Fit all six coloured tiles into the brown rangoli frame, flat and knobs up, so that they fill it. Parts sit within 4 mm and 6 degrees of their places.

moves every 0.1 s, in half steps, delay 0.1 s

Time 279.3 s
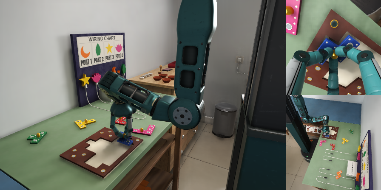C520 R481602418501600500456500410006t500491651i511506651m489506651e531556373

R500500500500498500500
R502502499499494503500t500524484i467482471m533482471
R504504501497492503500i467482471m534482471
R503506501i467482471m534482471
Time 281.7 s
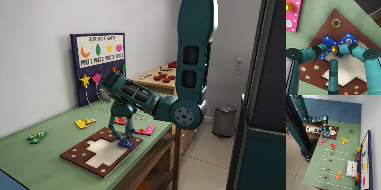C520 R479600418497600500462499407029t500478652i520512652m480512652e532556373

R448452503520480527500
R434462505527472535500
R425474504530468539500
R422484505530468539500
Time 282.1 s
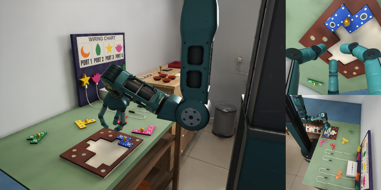C520 R465591419472595516480510403029t500477652i520511653m480512653e537556371

R418492506530468534500
R416498507531466530500
R410502507529464524500
R405506506529462518500
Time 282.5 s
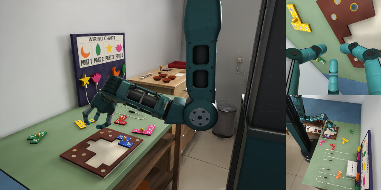C520 R446590421448582525501530405029t500477652i520511653m480511653e539556371

R399506508525460506500
R398510509521460493500
R403510511517462482500
R409512511515464474500
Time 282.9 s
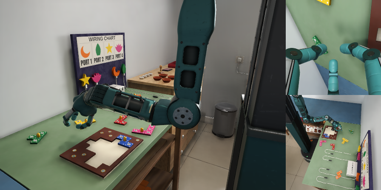C520 R425591423444580522529544415029t500477652i520511653m480511653e525556375

R413512510513466470500
R415512509511466469500
R417512509508464468500
R417512509508464468500
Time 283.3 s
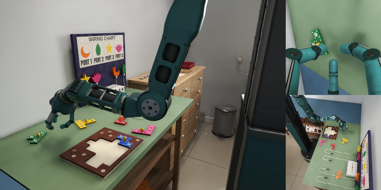C520 R406595425459590516560539430029t500477652i520511653m480511653e503551383

R425512508507466470500
R435512507506470475500
R449510506504476482500
R463508504502480487500
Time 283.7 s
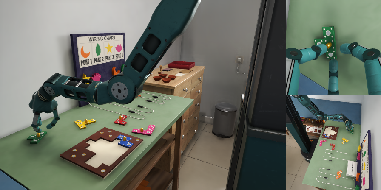C520 R392598427475596513580528448029t500477652i520511653m480511653e483541389

R475506502502486493500
R484504501503492497500
R492504501502496499500
hold
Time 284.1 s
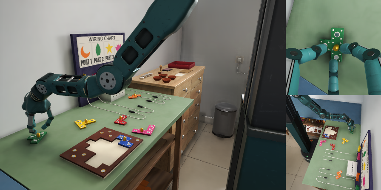C520 R388599427477597513585526454029t500477652i520511653m480511653e478536391

hold
R499516498t500501500i498499500m502499500
R499532498t500504500i495497500m505497500
R500534500t500504500
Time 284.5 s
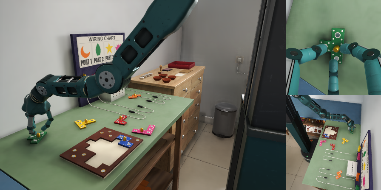C520 R388602427477597513585526454026t500479652i518511653m482511653e477535391

R500526500t500504500i495497500m505497500
R500516500t500504500i495497500m505497500
R500508500t500504500i495497500m505497500
Rt500504500i495497500m505497500
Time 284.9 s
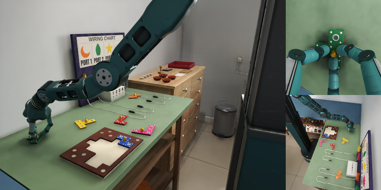C520 R388606427477597513585526454013t500484652i513507653m488507653e476534392

Rt500504500i500500499m501500499
Rt500504500i500500499m500500499
Rt500505500
Rt500505498i490494496m509495496
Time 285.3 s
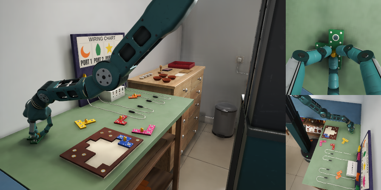C520 R388606427477597513585526454011t500488653i513507652m488507652e476534392

Rt500515490i476486485m523487485
Rt500525482i466480472m534480472
Rt500527481i465480469m536480469
R500498500i465480469
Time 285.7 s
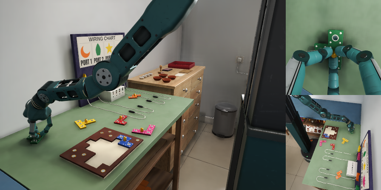C520 R388606427477597513585526454006t500490651i511506652m490506652e476534392

R499488498
R501476497499500503500
R504462494497504505500t500525483
R507452489497508511500
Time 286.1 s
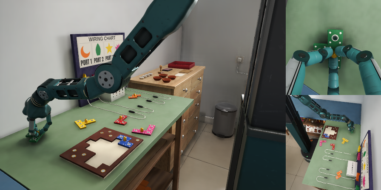C520 R388601426476596512584527453006t500490651i511506652m490506652e479537391

R513446477495514523500
R522444465491520535500
R527450460488524540500
R528460457486526540500
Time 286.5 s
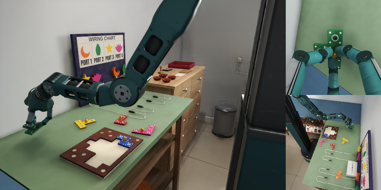C520 R392590420456589511569542440006t500490651i511506652m490506652e493547384

R527468455483524537500
R528474453480524534500
R532478449477524531500i464480469m535481470
R537480446473526528500
